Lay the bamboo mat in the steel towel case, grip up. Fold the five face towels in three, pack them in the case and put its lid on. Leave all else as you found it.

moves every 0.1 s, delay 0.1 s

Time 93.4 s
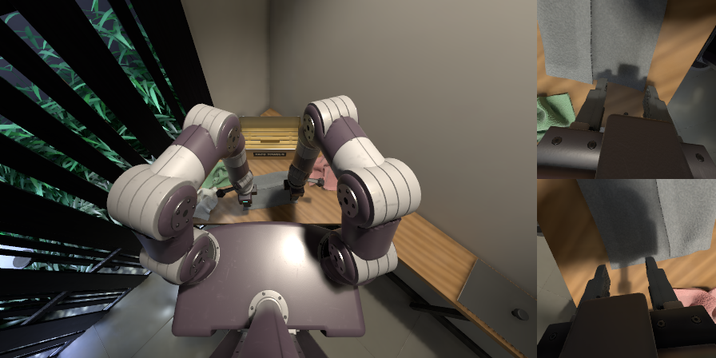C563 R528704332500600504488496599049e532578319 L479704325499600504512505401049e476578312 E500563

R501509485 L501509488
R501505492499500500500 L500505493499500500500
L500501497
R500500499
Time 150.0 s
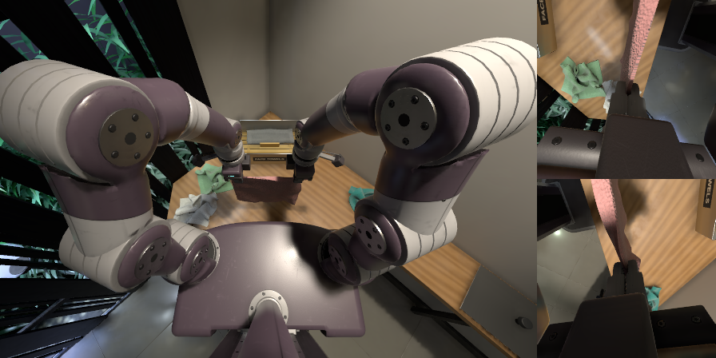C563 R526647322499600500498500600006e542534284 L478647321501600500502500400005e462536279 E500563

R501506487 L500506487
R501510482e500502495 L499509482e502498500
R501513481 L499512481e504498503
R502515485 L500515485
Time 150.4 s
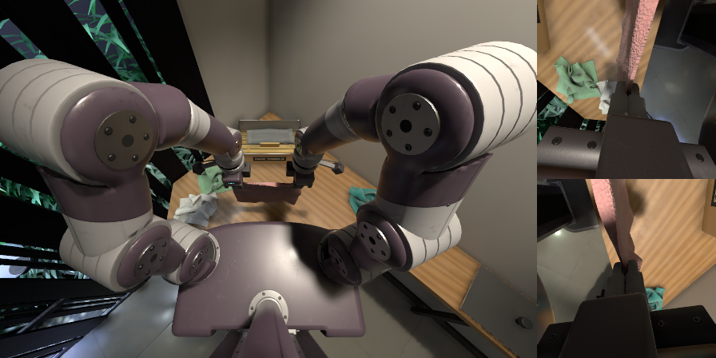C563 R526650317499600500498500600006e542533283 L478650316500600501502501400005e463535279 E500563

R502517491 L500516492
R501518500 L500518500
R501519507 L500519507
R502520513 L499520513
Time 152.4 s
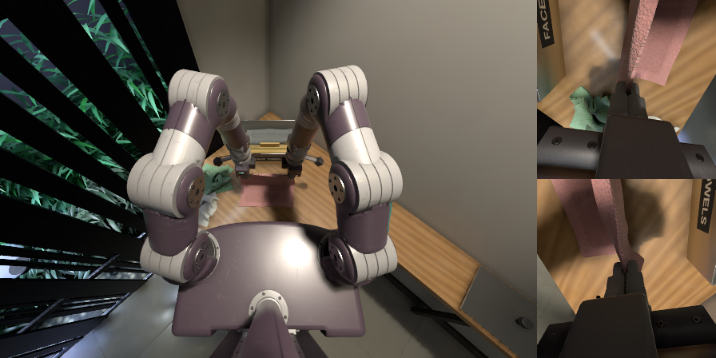C563 R525690348499600499498501600006e533565324 L477690347500600500501500400005e471566321 E500563

R502519522 L499519521
R502519521 L500519522
R502520521 L500519522
R502520521 L499519522
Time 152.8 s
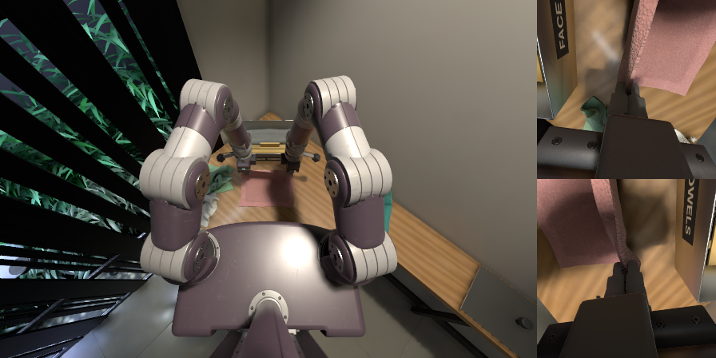C563 R525697357499600499498500600006e533574330 L477698356501600500501500400005e471575327 E500563

R502519521 L499518521
R502515518 L500515518
R502511513 L500511513
R502506506
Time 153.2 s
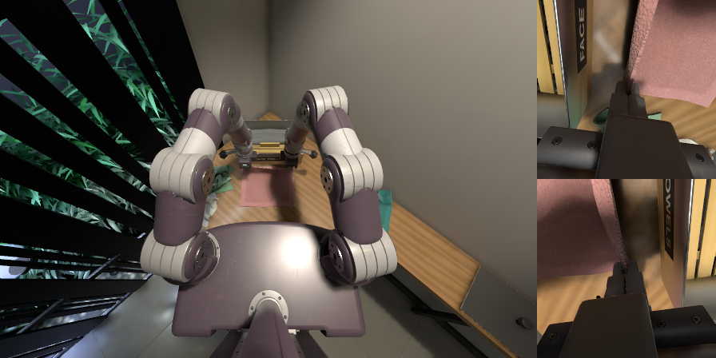C563 R525704365499600500498500600006e533584334 L477705364501600500501500400005e471584332 E500563

hold
L499500500
hold
R502501498 L500500499
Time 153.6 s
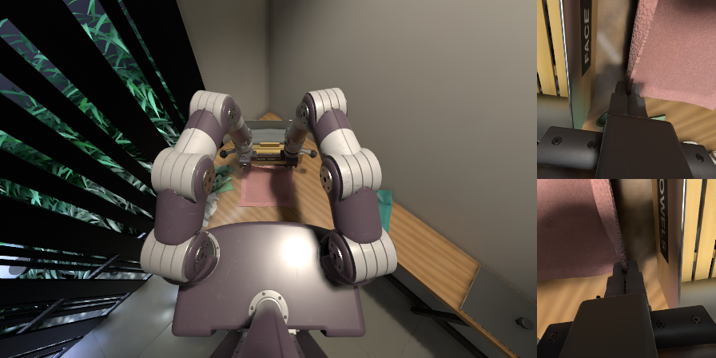C563 R525705366499600500498500600006e533585335 L477706365501600500502500400005e470586333 E500563

R501501495 L500499497
R500500491500501499500 L499499493
R499500486 L499499488500501501500
R499500483500501499500 L498500485
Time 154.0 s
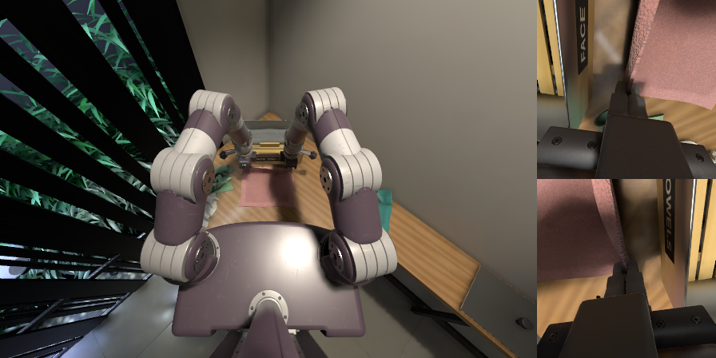C563 R524705364500600500499500600006e532585335 L477705363500600500501500400005e470585332 E500563

R500502480 L498502482500501500500
R501505480 L498504481
R501507481 L499506482
R502509483 L499508484
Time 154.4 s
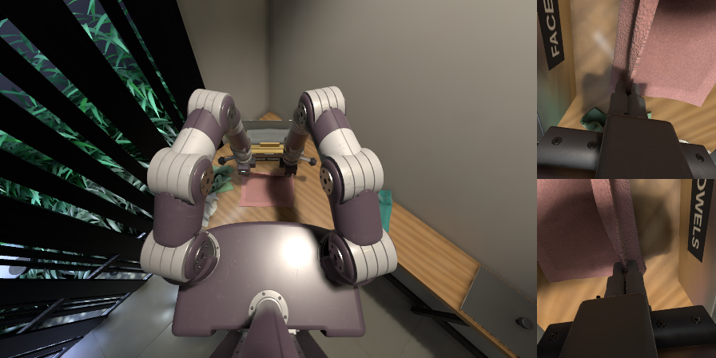C563 R524706357500600500499500600006e531583333 L476706357501600500500500400005e471584331 E500563

R502511484 L499510485
R502511487 L499511486
R502510490 L499510490
R502509492 L500508493
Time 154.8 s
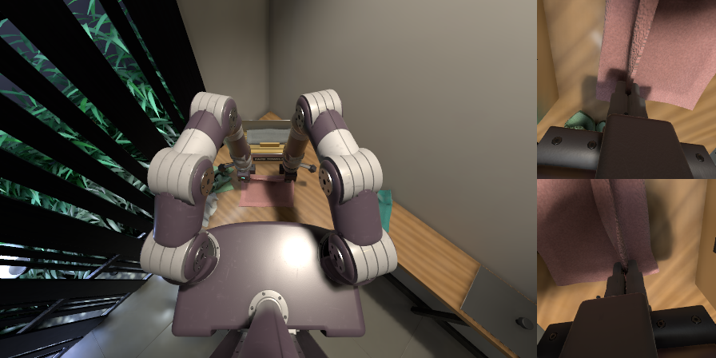C563 R524710352500600500499500600006e530585333 L476710351501600500500500400005e471585331 E500563

L500504496
R502502497
hold
hold
R502500505 L500499506
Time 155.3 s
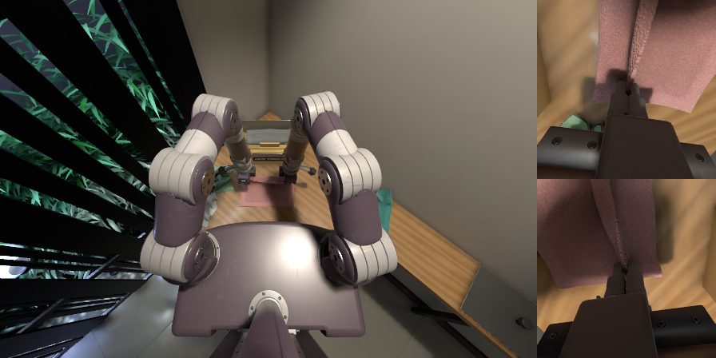C563 R524712350500600500499500600006e529587333 L476712350501600500500500400005e472587331 E500563

R502499510 L500498511
R502499508 L500499509
hold
hold
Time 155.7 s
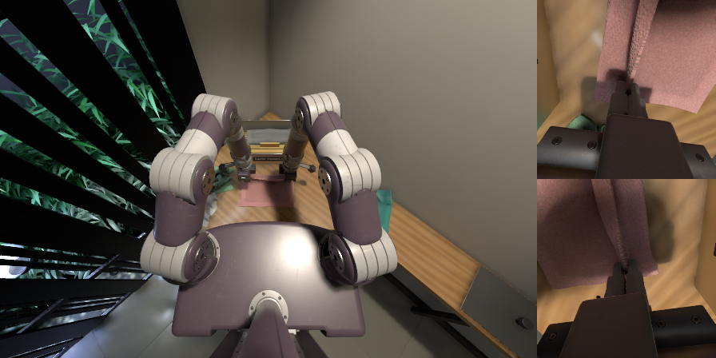C563 R524711353500600500499500600006e530587334 L476711353501600500500500400005e471587331 E500563

hold
hold
R502500499500501500522 L499500500500500501523
hold
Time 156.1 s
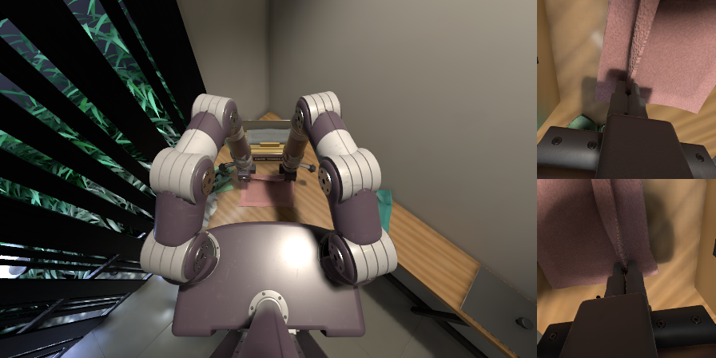C563 R524711353500600500499500600006e530587334 L476711353501600500500500400005e471587331 E500563

hold
hold
hold
R500500499
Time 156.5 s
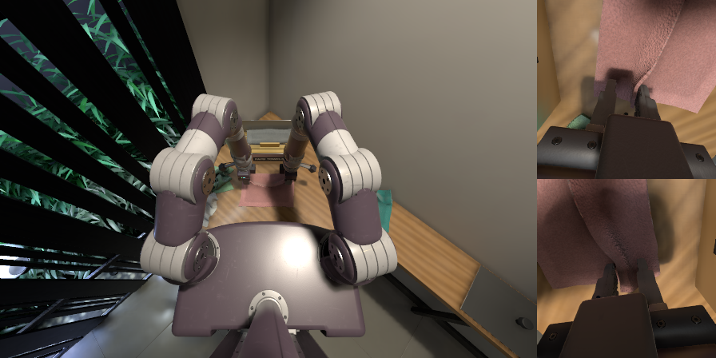C563 R525711353500600500500500600028e530587334 L476712353500600500500500400028e472588331 E500563

hold
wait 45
R500494499 L500494498
R500488498500500500503 L500488497500500500504
R500483496 L500483496
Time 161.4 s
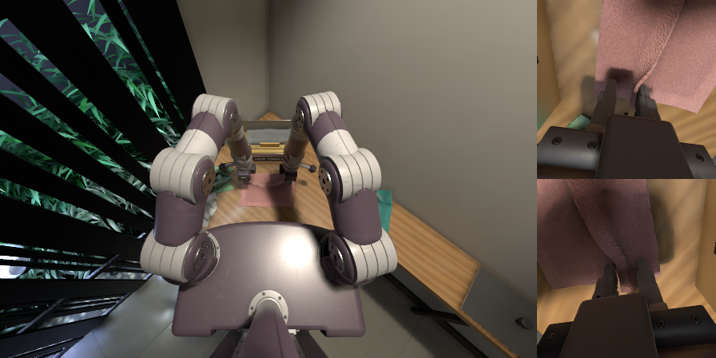C563 R525711353500600500500500600028e530586334 L476711353500600500500500400028e472587331 E500563

R500482493500500500505 L500482493500500500504
R500485489 L499485489
R500490485500500500504 L498490484500500500504
R500493479 L496493478
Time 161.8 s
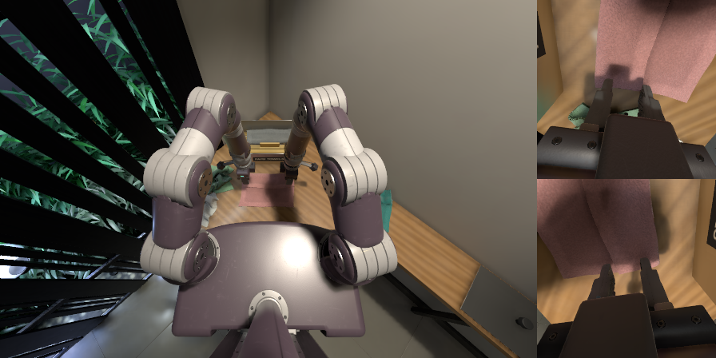C563 R525704351500600500500500600036e530580331 L476704351500600501500501400036e471580329 E500563

R500494473500499500505 L495494473500500500505
R500496470 L494496470
R500497470500500500500 L495497471
R500501472 L496501473
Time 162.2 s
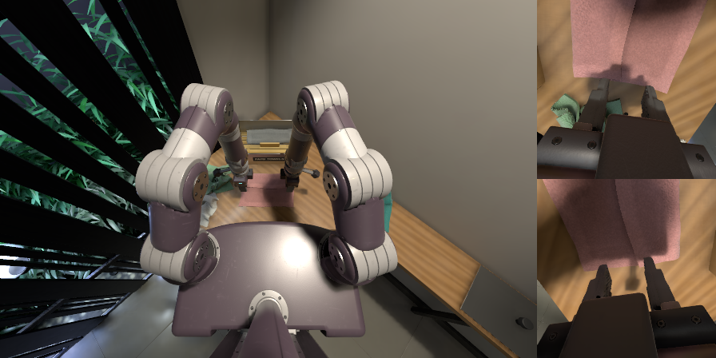C563 R525702341500600500499500600045e529576328 L474702340500600501500501400045e471576326 E500563

R500505475500500500504e496501499 L498505474499500500504e500504491
R500510477e492509502 L499510476
R499513477 L500513478
R499513481 L500513482
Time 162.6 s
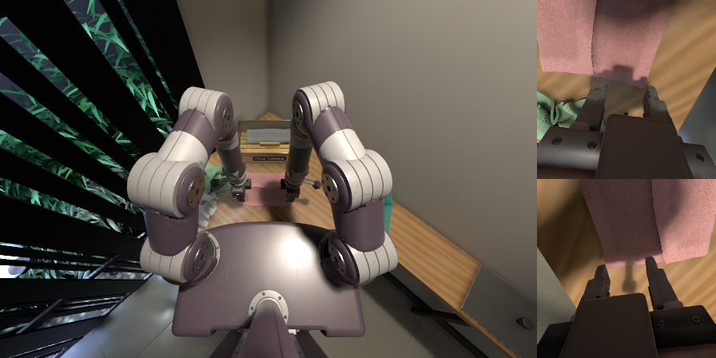C563 R525703330500600501500499600049e526576327 L473703330500600500500500400049e472577323 E500563

R500511487 L500511486
R500506492 L500506492
R500502497
hold
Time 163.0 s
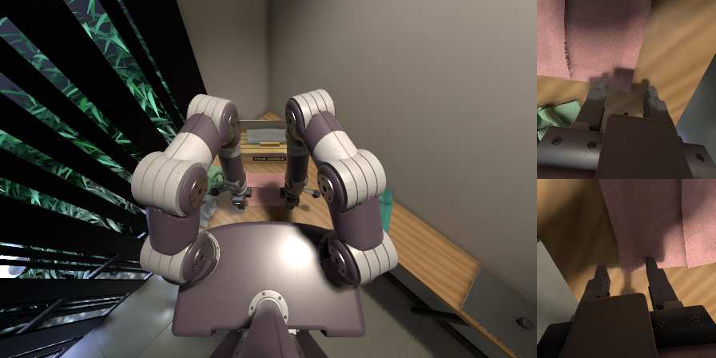C563 R525708324500600500500500600049e524581328 L473708324500600500500500400049e473581323 E500563

hold
R500502499 L500502500
R500505499 L501505499
R500508499 L501508499
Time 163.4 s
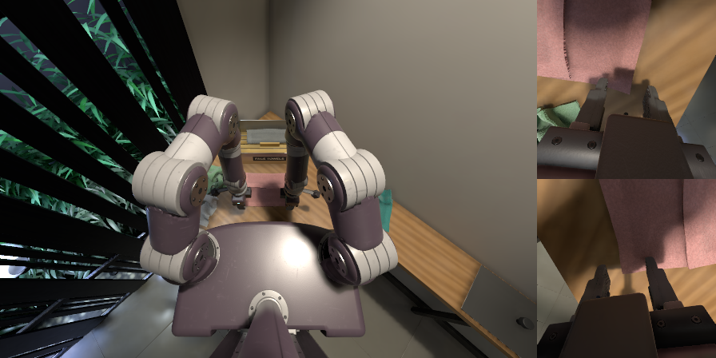C563 R525709324500600500500500600049e524582328 L473709325500600500500500400049e473581323 E500563

R500510498 L500510499
R500512498 L500512499
R500512498 L500512498
R500509499 L501509498
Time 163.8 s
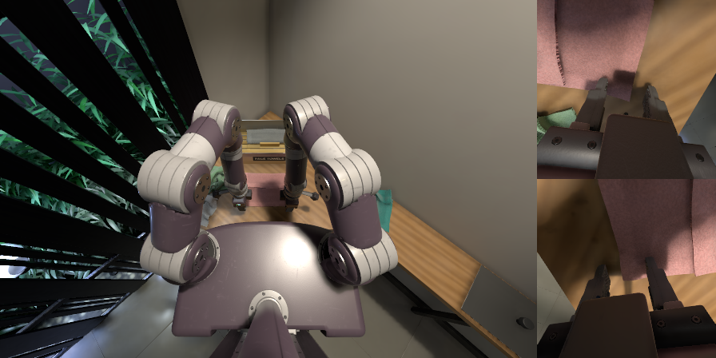C563 R525714324500600500500500600049e523586329 L474714324500600500500500400049e474586325 E500563

R500506499 L501506499
R500503499 L500503499
hold
R500502499499500500500 L500502499500500500500
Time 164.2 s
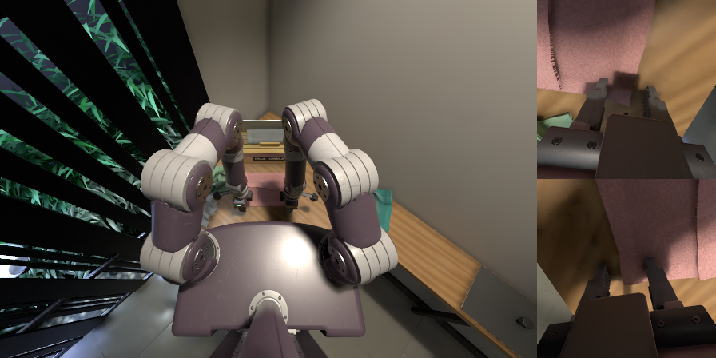C563 R525716325500600501500499600049e523589330 L474716325500600500500500400049e474589326 E500563

hold
hold
R500501499499500500476 L500501499499500500476
R500501499499500500460 L500500499499500500460
